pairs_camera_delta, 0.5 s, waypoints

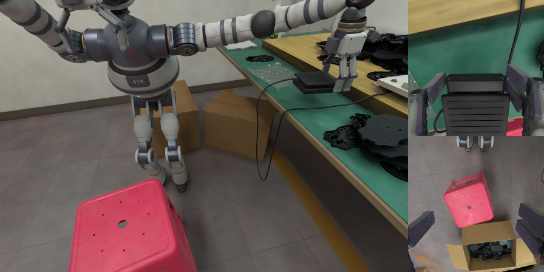R -267 -217 476, 4 77 64, 100 -7 2, 120. L 420 -180 613, 12 76 64, 3 64 -76, 92. Camera 1174, -4 -77 -64

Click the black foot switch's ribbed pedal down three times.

R: position x=-4 y=+26 z=+16 rotation rx=-1.0 ry=+4.9 rz=-1.8 grip=-39 | L: position x=-70 y=+22 z=-21 rotation rx=+0.2 ry=-0.2 rz=+0.2 grip=-10
